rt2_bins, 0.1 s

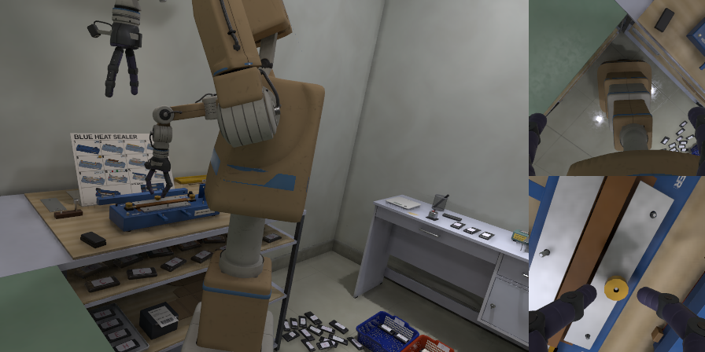R 378 -427 108, 0 0 -100, 94 -35 0, 37, tips 0 -27 146, 0 27 147. L 341 59 524, 0 0 -100, 0 -100 0, 126, tips 0 75 146, 0 -74 147. Base. Camera -15 945 600, -1 -97 -25, -99 -3 15

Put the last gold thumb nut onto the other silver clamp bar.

0 116 122 141 128 128 125 180 128 128 128 128 128 128 128 128 128 128 128 128 0 128 128 128 128 128 128 128 128 128
